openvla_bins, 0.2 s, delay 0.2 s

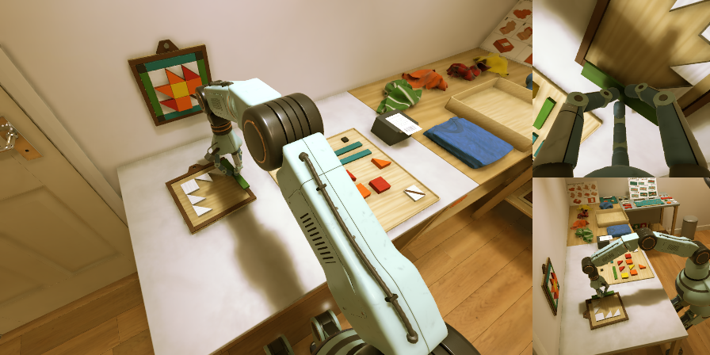R -106 -23 809, 15 77 62, -59 -44 68, 14, tips 0 -12 144, 15 6 146, -16 6 146. Base. Camera 664, 0 -64 -77

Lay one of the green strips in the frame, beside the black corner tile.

128 128 128 128 128 128 1 128 128 128 128 128 128 128 128 128 128 128 128
